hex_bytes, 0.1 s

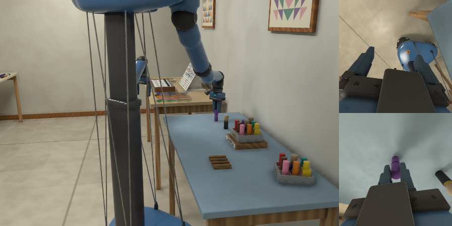R 304 553 1993, 0 100 -1, 69 0 -72, 23. L -189 463 2120, 0 100 0, 79 0 -61, 94. Base. Camera 625, 0 27 96, 100 1 0

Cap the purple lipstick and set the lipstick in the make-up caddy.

7EA807839800800800DA7800800800800800800000800800800
